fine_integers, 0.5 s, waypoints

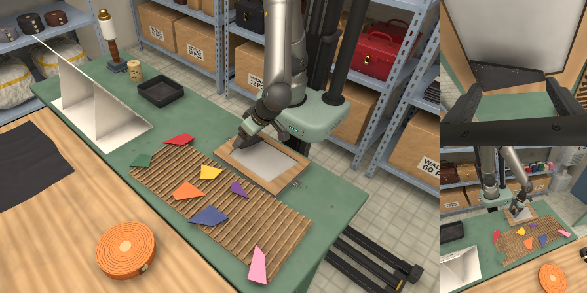R 391 87 809, 1 -42 -91, 100 3 0, 86. Base. Camera 959 547 1481, -50 -51 -70, -70 71 -2
39091,8701,80862,19546,20034,-4281,8599,0,0,0

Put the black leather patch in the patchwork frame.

38747,8208,80662,19829,19799,-4343,8200,-4,-58,0
